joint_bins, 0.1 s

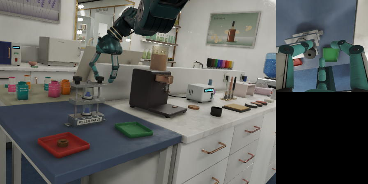R joints 57 52 50 39 -90 108, 449 -440 1051, 0 0 -100, -95 -33 0, 51, tips 0 -34 153, 29 17 152, -29 17 152. Torso joints 814. Camera 104 344 1160, 26 -95 -18, -95 -28 11

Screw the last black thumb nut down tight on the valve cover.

124 120 145 127 124 137 82 128 128 128 128 128 128 128 128 128 128
